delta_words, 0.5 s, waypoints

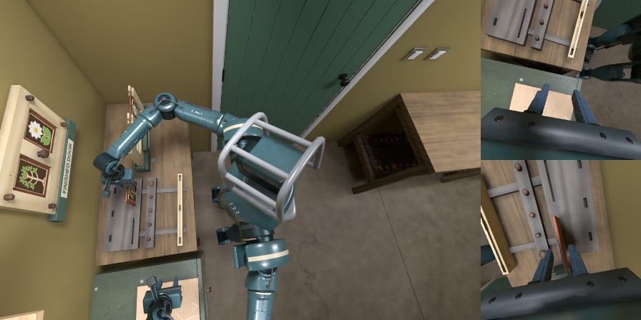R -366 969 214, 0 99 -15, -100 -2 -10, 30. L -142 918 -149, -4 94 35, 99 -1 13, 44. Base. Camera 1132, 12 93 34, 99 -13 0

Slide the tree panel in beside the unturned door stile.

R left 1 down 60 near 8 tipaway 0 close 11 L right 0
